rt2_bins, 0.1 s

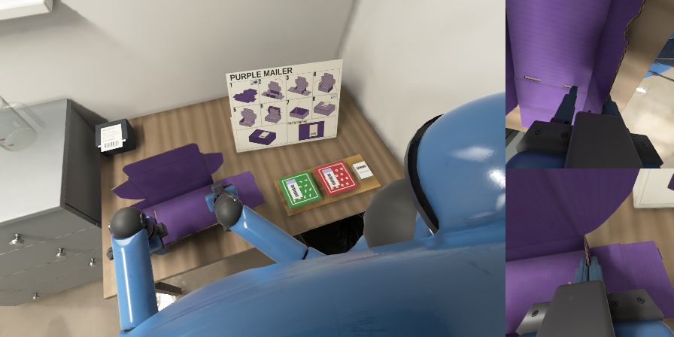R 476 -69 823, 70 0 -72, 0 -100 0, 6. L 376 155 820, 1 -3 -100, -100 -3 -1, 46. Base. Camera 90 -29 1599, 46 -21 -86, -42 -91 0

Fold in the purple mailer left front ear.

0 128 128 128 128 128 128 255 130 143 130 123 126 134 130 128 128 128
